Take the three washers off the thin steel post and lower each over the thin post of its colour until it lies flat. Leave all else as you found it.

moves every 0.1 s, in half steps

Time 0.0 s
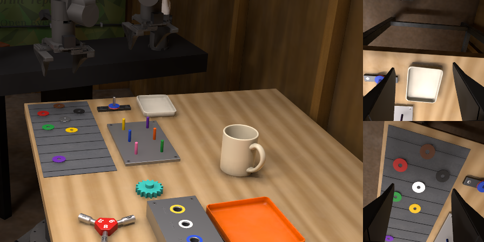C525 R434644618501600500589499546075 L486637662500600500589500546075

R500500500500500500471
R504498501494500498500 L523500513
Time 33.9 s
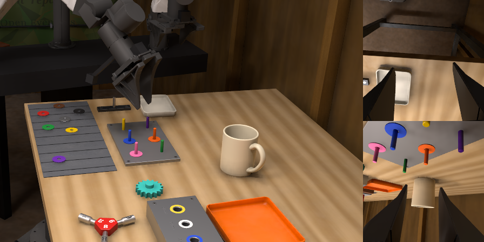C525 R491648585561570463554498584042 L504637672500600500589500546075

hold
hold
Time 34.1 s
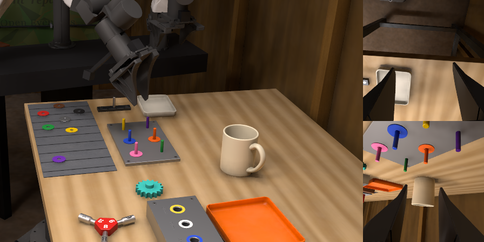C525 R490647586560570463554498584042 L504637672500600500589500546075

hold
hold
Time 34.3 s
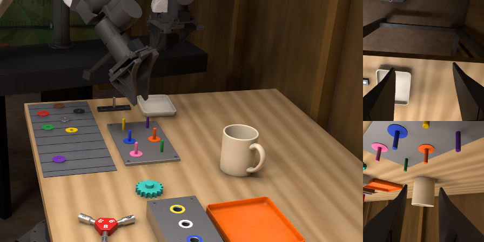C525 R490647586560570463554498584042 L504637672500600500589500546075

hold
hold
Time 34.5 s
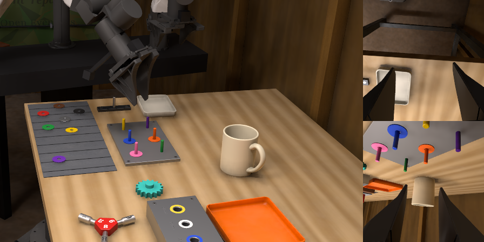C525 R490647586560570463554498584042 L504637672500600500589500546075

hold
hold
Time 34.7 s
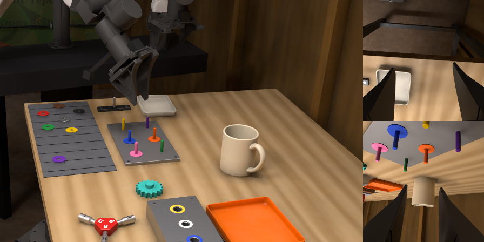C525 R490647586560570463554498584042 L504637672500600500589500546075

done
